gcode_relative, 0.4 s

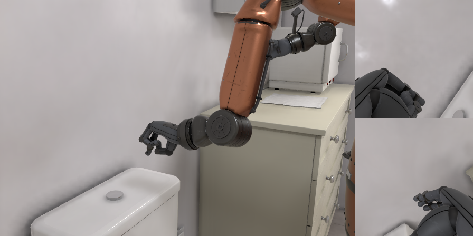R 492 -110 1125, 35 92 -15, 85 -38 -36, 81, tips 13 -10 103, 18 89 104, 3 90 105, -11 90 102. L 588 311 923, 61 6 -79, -79 11 -60, 0, tips 18 -37 68, 14 -40 104, 5 -37 62, -8 -33 56. Camera 150 931 1196, 49 -84 -25, -86 -51 0

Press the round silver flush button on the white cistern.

M2
